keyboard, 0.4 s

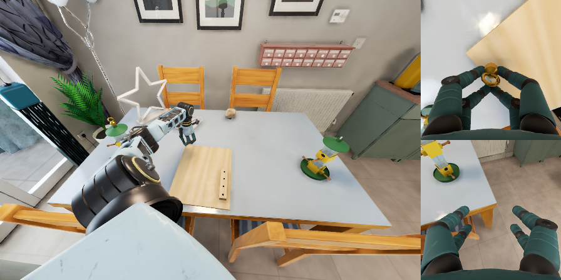R 707 506 68, 28 67 69, 93 0 -37, 71, tips 19 -44 131, 19 44 131, -19 44 131, -19 -44 131. L -138 594 606, -5 100 -5, 72 0 -70, 16, tips 19 16 130, 19 -16 131, -19 -6 130, -19 4 130. Base. Head 49 43. Camera 687, 0 69 73, 100 0 0

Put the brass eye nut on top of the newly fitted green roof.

L> d1 r11 x15
